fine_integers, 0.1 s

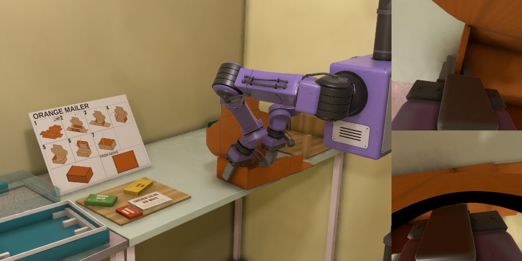R 520 -147 837, 16 -1 -99, -5 -100 0, 6. L 536 77 850, 46 3 -89, -6 -100 -7, 25. Base. Camera -596 1466 1554, 65 -70 -29, -73 -69 1
51998,-14687,83691,31292,-804,2531,647,53559,7736,84994,-30018,1143,-7301,2454,0,0,0

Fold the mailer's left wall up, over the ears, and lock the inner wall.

51846,-14560,82687,31309,-567,2218,0,53783,7794,83983,-30043,1176,-7295,1454,-8,0,-4
